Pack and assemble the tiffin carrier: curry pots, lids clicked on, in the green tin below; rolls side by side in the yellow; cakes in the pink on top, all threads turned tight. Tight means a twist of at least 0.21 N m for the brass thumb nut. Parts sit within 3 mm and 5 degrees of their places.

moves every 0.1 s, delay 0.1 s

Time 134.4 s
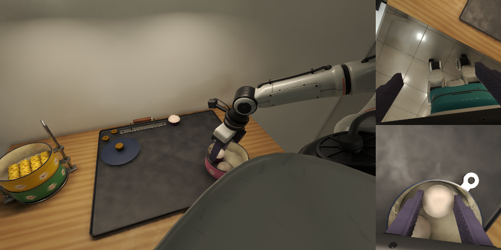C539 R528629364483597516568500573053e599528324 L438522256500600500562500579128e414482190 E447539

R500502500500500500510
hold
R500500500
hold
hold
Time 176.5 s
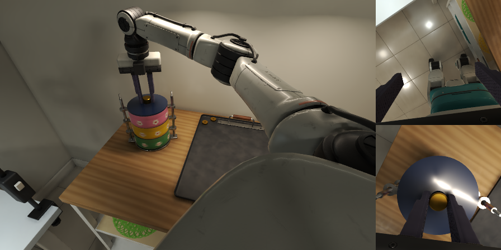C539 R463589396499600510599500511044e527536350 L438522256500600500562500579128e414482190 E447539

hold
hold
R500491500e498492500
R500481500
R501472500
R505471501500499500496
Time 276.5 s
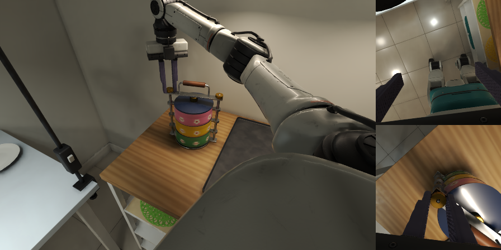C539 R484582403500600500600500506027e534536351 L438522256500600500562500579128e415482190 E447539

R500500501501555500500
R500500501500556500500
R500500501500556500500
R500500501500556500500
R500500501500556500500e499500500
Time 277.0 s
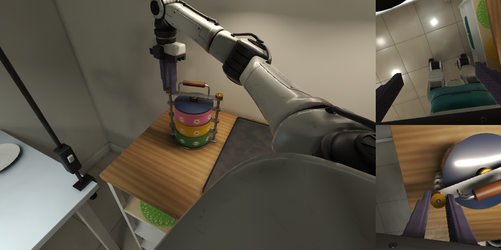C539 R484582403500600500555500417027e534537351 L438522256500600500562500579128e414482190 E447539

R500500501500555500500
R501500501500555500500
R501500500500552500500
R500499500500533500500
R500499500500511500510
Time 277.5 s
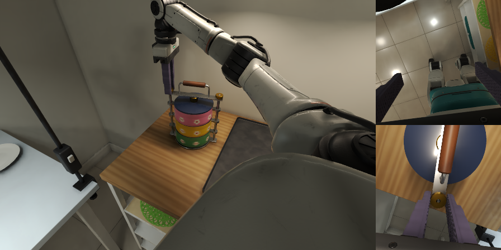C539 R484582403500600500461500408027e534538351 L438522256500600500562500579128e414482190 E447539

R500499500500501500507
hold
hold
hold
hold
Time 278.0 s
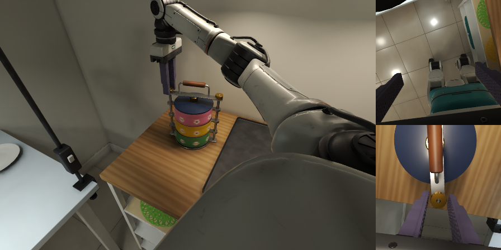C539 R484582403500600500458500409034e534538351 L438522256500600500562500579128e414482190 E447539

R500501500500497499500
R500501500500478500500
R500500500500458500500e503496500 Le500500499
R501500500500450500500
R500500500500448500500
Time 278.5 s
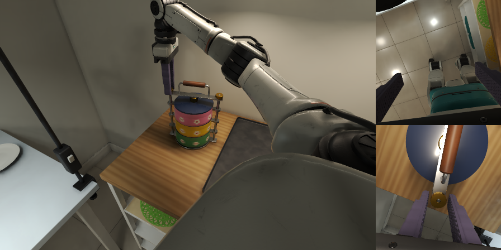C539 R484582403500600500498500400034e534536351 L438522256500600500562500579128e414482190 E447539

R500500500500447500500
R500500500500448500500
R500500500500448500500
R500500500500448500500e500494501
R500500500500448500500
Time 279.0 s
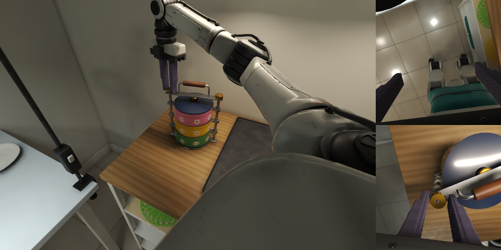C539 R484582403500600500583500444034e535536351 L438522256500600500562500579128e414482190 E447539

R500500500500448500500
R500500500500447499500
R500500500500447499500
R500500500500448500500
R500500500500448500500
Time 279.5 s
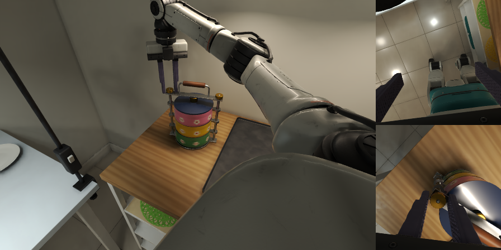C539 R485582403500600500593500538034e535535351 L438523256500600500562500579128e414482190 E447539

R500500500500448500500
R500500500500448500500e501497500
R500500500500448500500
R500500500500447500500
R500500500500447499500
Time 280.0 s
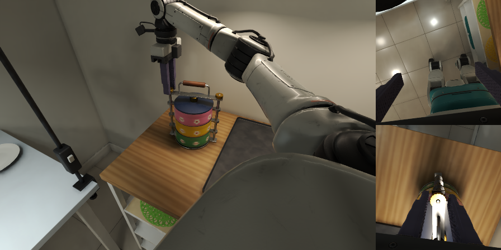C539 R484582403500600500520500598034e535534351 L438522256500600500562500579128e415482190 E447539

R500500500500448499500
R500500500500448500500e502495500
R500500500500448500500
R500499500500448500500
R500500500500448500500
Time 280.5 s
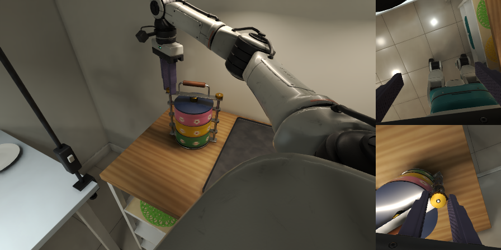C539 R484582403500600500429500571034e535533351 L438522256500600500562500579128e414482190 E447539

R500501500500448500500
R500500500500451500500
R500500500500469500500
hold
hold
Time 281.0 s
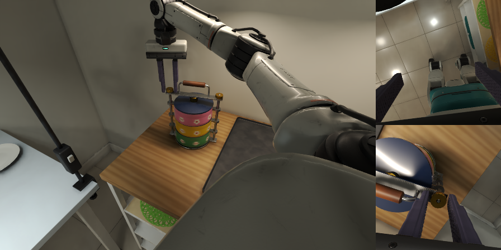C539 R484582403500600500400500502034e535533351 L438522256500600500562500579128e415482190 E447539

R500500501500500500500
R500500500500500500466
hold
hold
hold
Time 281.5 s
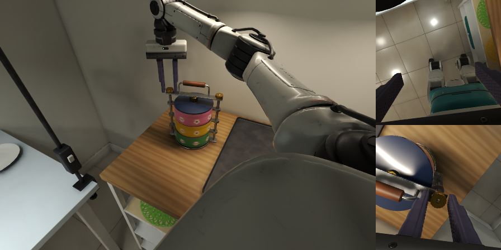C539 R484582403500600500400500502034e535533351 L438522256500600500562500579128e415482190 E447539

hold
hold
hold
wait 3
R500500500500521500500
R500500500500543500500
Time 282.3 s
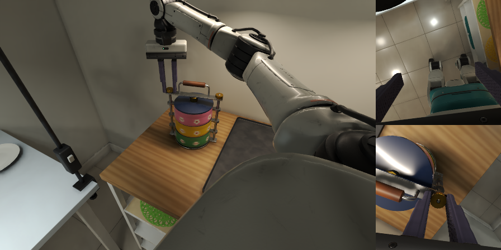C539 R484582403500600500401500514027e535534351 L438522256500600500562500579128e415482190 E447539

R500500500500551500500e499499500
R500500500500551500500
R500500501500551500500
R500500500500551500500
R500500500500551500500
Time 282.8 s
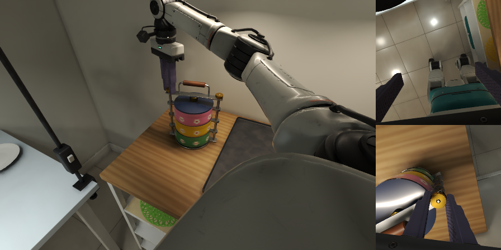C539 R484582403500600500455500589027e535534351 L438522256500600500562500579128e415482190 E447539

R500500500500551500500e501497500
R500500500501551500500
R500499501501551500500
R500499501500551500500
R500499500500551500500
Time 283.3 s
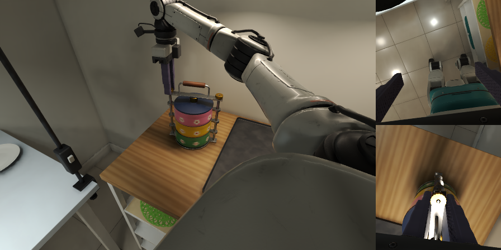C539 R484582403500600500547500588027e535535351 L438523256500600500562500579128e414482190 E447539

R500499500500551500500
R500499500500551500500
R500499500501551500500
R500499500501551500500e502499500
R500499500500551500500
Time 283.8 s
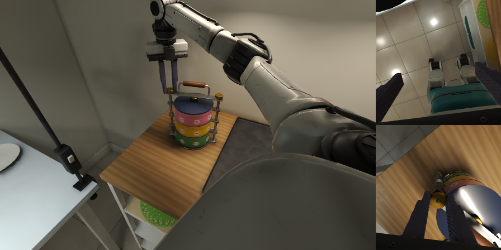C539 R484582403500600500599500512027e535536351 L438523256500600500562500579128e414482190 E447539

R500499500500551500500
R500499500500551500500
R500499500500551500500
R500499500500551500500
R500499500500550500500e499499500
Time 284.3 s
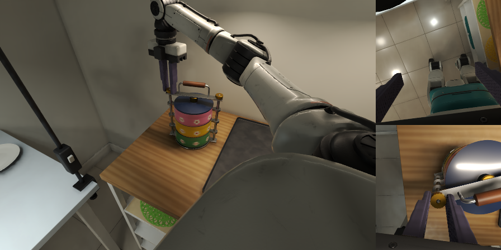C539 R484582403500600500567500425027e534537351 L438523256500600500562500579128e414482190 E447539

R500499500500546500500
R500499500500542500500
R500499500500541500500
R500499500500540500500
R500499501501540500500e500500500
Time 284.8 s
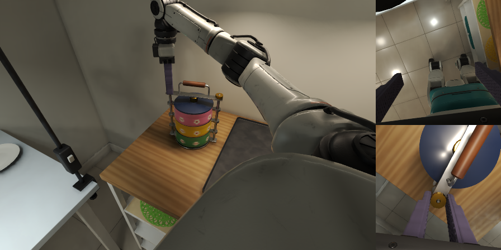C539 R484582403500600500493500400027e534537351 L438522256500600500562500579128e415482190 E447539

R500499501501538500500
R500500500500525500500
R500500500
hold
hold
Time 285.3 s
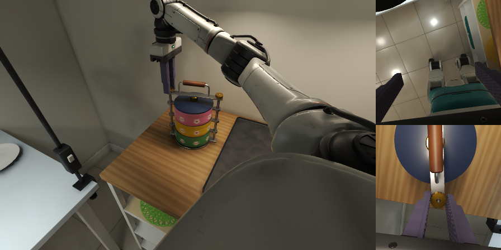C539 R484582403500600500458500409027e534537351 L438522256500600500562500579128e415482190 E447539

R501500500500501500511
hold
hold
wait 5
R499489500 Le498496499
R499478499500499500500
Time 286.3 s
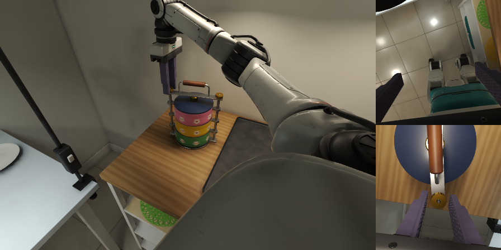C539 R485582403500600500458500409038e533536351 L438522256500600500562500579128e414481190 E447539

R498468496500497500500
R496466492500495500500
R491473483500490500500
R487486475500485499500e506496499
R485494470500482499500e510496500
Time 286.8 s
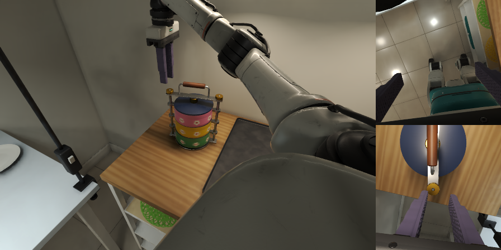C539 R482568398500600500469500405038e532531350 L438524256500600500562500579128e414482190 E447539

R484496468500482500500e507498501
R484498468499482500500e504500500
R485498470499483500500e501499500
R488498477499487500500e499496500
R493499485499491500500
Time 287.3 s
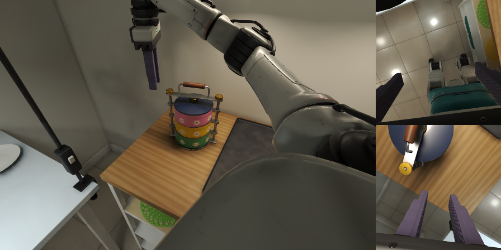C539 R473566381500600501501501400038e534530350 L438524256500600500562500579128e414482190 E447539

R496499493
R499500498
hold
hold
hold
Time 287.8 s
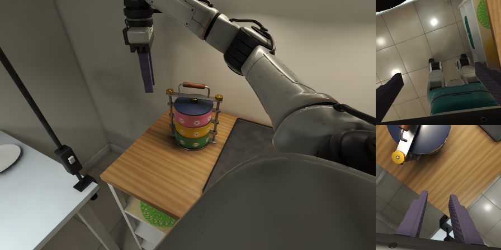C539 R472566379500600500506500400038e534530350 L438524256500600500562500579128e414482190 E447539

hold
hold
hold
hold
hold
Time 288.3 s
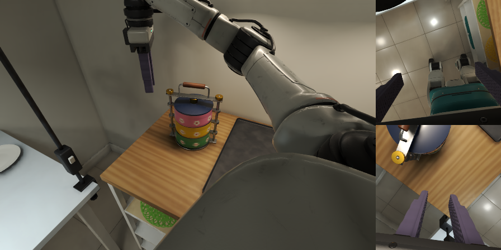C539 R472566379500600500506500400038e534530350 L438524256500600500562500579128e414482190 E447539

done
